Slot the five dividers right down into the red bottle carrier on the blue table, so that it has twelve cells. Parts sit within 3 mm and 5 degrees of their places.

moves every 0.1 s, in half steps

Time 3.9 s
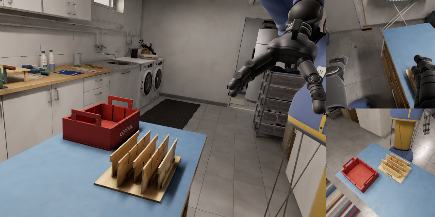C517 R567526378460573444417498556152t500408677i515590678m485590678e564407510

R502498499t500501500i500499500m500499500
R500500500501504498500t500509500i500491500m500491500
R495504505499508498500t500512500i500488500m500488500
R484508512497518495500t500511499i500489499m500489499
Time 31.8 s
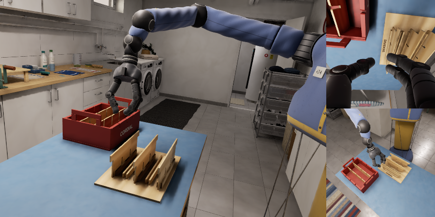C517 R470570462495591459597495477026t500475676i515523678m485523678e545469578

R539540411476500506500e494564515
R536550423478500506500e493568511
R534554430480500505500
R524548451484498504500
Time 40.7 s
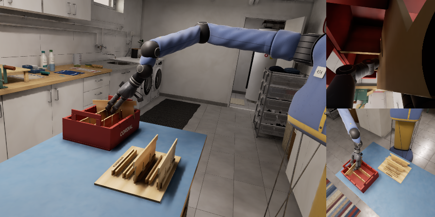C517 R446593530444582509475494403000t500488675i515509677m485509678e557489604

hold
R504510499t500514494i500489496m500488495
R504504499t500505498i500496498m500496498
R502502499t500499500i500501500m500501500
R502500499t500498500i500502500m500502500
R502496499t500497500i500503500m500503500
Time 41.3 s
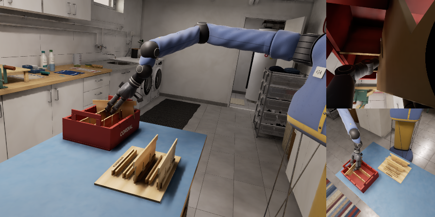C517 R446594530445583509475494403003t500485676i515511677m485511678e557489604

R505490497t500497500i500503500m500503500
R505478495499500496500
R507468496498500491500i500503500m500504500
R507456498497500487500t500499501i500503501m500504500
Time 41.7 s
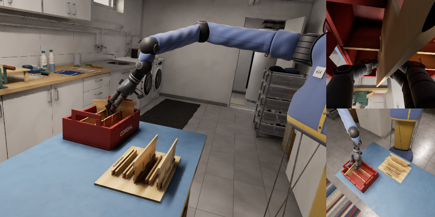C517 R447590530448585508475494403009t500483676i515514677m485515678e557487604

R507454498496500484500t500499501i500503501
R504454499496500484500t500499501
R506466500497500487500e492480485
R504478499t500499500i500501500
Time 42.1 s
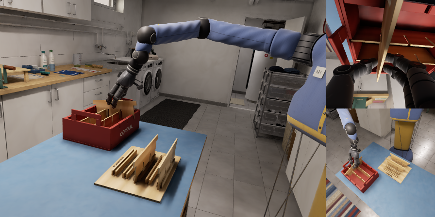C517 R448583530456590506475494403013t500482677i515517678m485517678e557483603

hold
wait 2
R501498498t500504500i500495500m500496500
R501498498t500505500m500495500
Rt500505500i500495500m500495500
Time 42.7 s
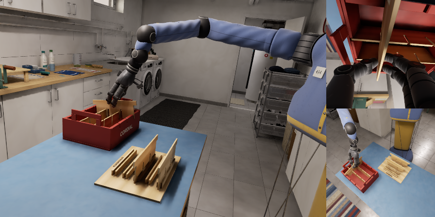C517 R448582530457590506475494403008t500484677i515514678m485515678e557482603

Rt500505500i500494500m500495500
Rt500505500i500495500m500495500
Rt500499500i500499500m500495500
Rt500505498i500496498m500497499
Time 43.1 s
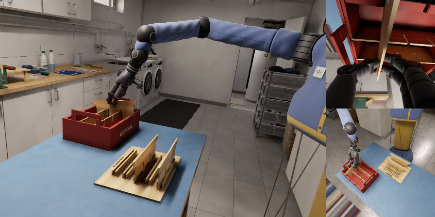C517 R448582530457590506475494403002t500486677i515511679m485511679e557482603

Rt500513494i500490495m500492496
Rt500521490i500484493m500487493
Rt500521489i500484492m500485492
Ri500483493
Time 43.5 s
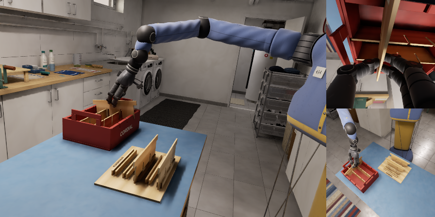C517 R448582530457590506475494403000t500488676i515510678m485510678e557482603

R502490499501500502500i500483492m500485493
R501482498502500507500
R501474498506500516500
R498470499508500523500
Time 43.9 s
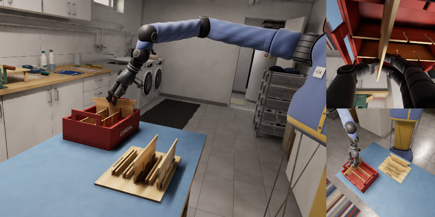C517 R447580530452587507475494403000t500488676i515510678m485510678e558481604

R500472500506500522500
R500478500504500516500
R501486498504500509500
hold
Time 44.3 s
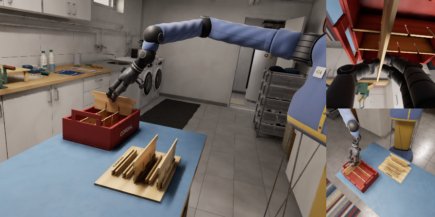C517 R447576531442581511476495403000t500488676i515510678m485510678e559480606

R503496497
hold
hold
R502502499498502501500
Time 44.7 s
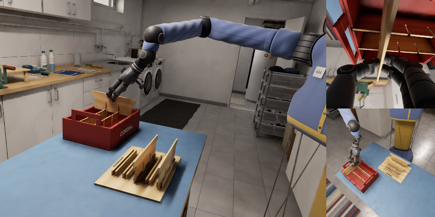C517 R447576530442580511476496403000t500488676i515510678m485510678e559480606

R502508499497502503500
R502512499
R502512499
R505510497
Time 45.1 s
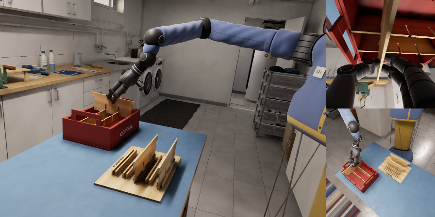C517 R447578531441580510475494403000t500488676i515510678m485510678e559482606

R507506496498500499500
R505506495
R502508499499500498500
R500512500
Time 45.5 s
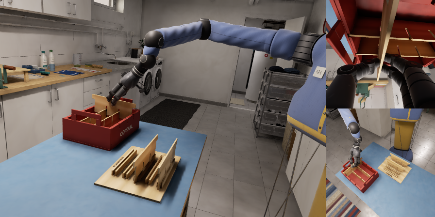C517 R447581530441580510475493403000t500488676i515510678m485510678e559484607

R498514499499500496500e495506495
R498520499e492508492
R499522498
R502526499
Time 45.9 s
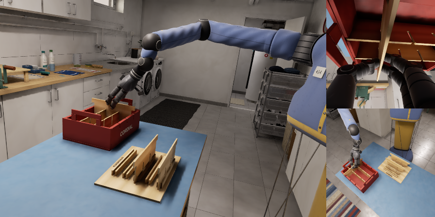C517 R446585531443582509475493403000t500488676i515510678m485510678e558485605

R504528499
R504530499
R502528499
R502520499500500500500
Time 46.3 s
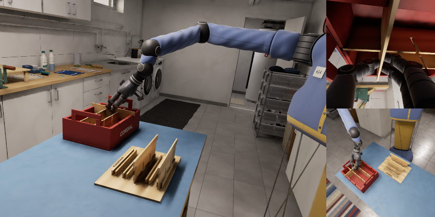C517 R446592531443582509475493404000t500488676i515510678m485510678e558489605

R502518499
R502512499
R503506497
R505502497
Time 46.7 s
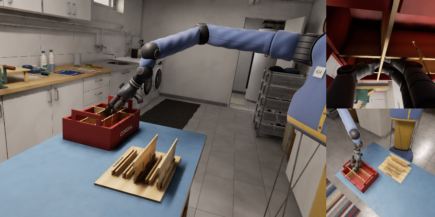C517 R446595531443582509474493404000t500488676i515510678m485510678e557490605

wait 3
Rt500510496i500492497m500492497
R504498499t500500501i500499500m500499500
Rt500499500i500501500m500501500
Rt500498500i500503500m500503500
R503498497t500497499i500504499m500504499
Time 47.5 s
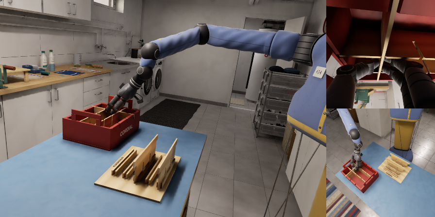C517 R446595531443582509474493404002t500486677i515511678m485511678e558491605

R504494495t500495500i500506500m500505500
R504480493t500495500i500507500e497488495
R504460493t500497500m500503500
R502430494i500504500
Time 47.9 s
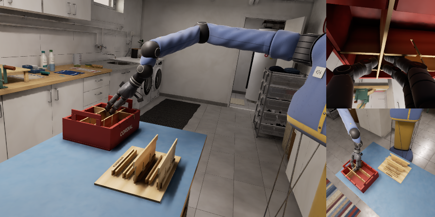C517 R446593530443582509475493404013t500481677i515517678m485516678e558488605

R502406492500498500500i500500501m500501500
R508396479500492500500i500499500e509456505
R518404464501484498500i500498500e508456502
R530432444501474498500e507472504
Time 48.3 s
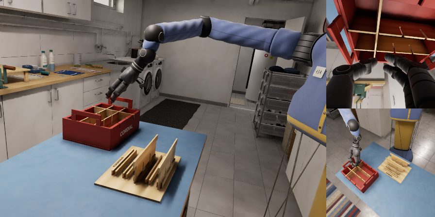C517 R447575527443582507479493403014t500481676i515519678m485517678e560479606

R537466431502468501500e508492508
R545490427502464501500e508504510
R545494427500462500500e506510510
R545496427499462498500e506510510
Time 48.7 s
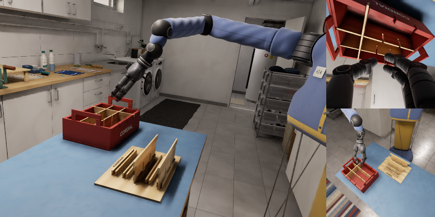C517 R455569514443582495502495400014t500481676i515518678m485517678e561477608

R545496425499462498500e504508507
R543498425500460500500e503506505
R543498427500460500500
R543498427500462500500
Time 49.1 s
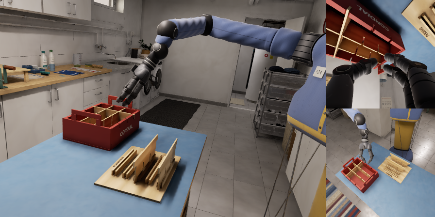C517 R465569496448582478532495405014t500481676i515518678m485517678e561478608

R543496427498462499500
R543498425499462498500
R543498427501462498500e489504487
R543498425500462500500e488502484
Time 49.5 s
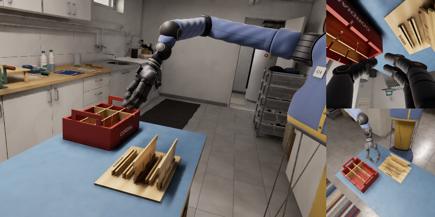C517 R473569480456583465556495418014t500481676i515518678m485517678e559479605

R543498425500462500500e486502482
R543500427498462499500e484506477
R543504425499462498500
R543512427501462498500
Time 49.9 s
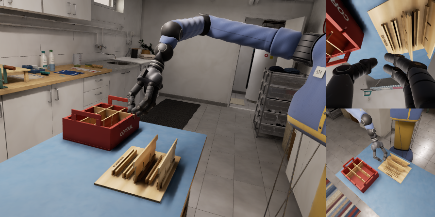C517 R482569465467583454577495436014t500481676i515518678m485517678e555478600

R543520427500462500500
R542528424500462500500
R543536427500462500500e471520455
R540542430500464500500e470520450
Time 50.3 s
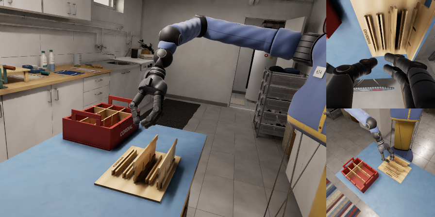C517 R490576449481583448591495459014t500481676i515518678m485517678e549481591

R536544437500468500500e473524455
R530538452498476499500e480522466
R521526468498484499500e487518473
R511508484500492500500e493512488
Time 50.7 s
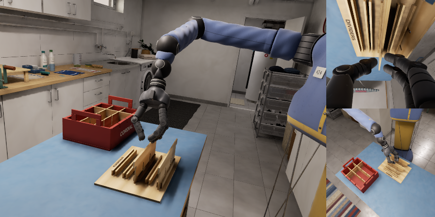C517 R496584439491583445597495476014t500481676i515518678m485517678e545485583

R506500493
hold
hold
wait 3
R501498498
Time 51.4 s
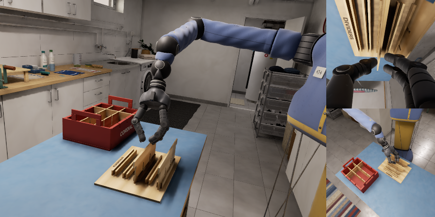C517 R496584438491583445597495478014t500481676i515518678m485517678e544485582

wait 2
R502498499
hold
R502504499
R502514499
